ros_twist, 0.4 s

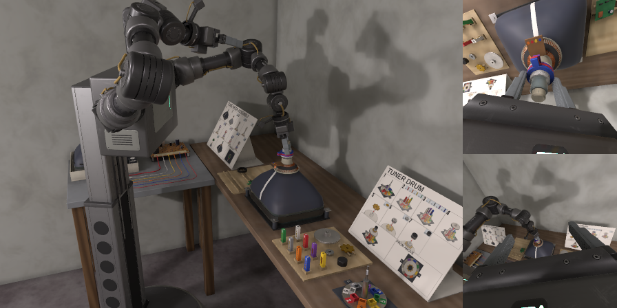R 385 -124 1495, 61 74 -29, 78 -61 8, 110. L 577 237 1025, 23 0 -97, -1 100 0, 52. Base. Camera 599 -1378 1650, -15 92 -37, 99 15 -1

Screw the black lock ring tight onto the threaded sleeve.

right_twist: {linear: {x: 0.000, y: 0.000, z: 0.000}, angular: {x: 0.00, y: 0.00, z: 0.00}}
right_gripper: {position: 0.110}
left_twist: {linear: {x: -0.001, y: 0.000, z: 0.004}, angular: {x: 0.00, y: 0.00, z: 0.00}}
left_gripper: {position: 0.068}
cmd_vel: {linear: {x: 0.000, y: 0.000}, angular: {z: 0.000}}
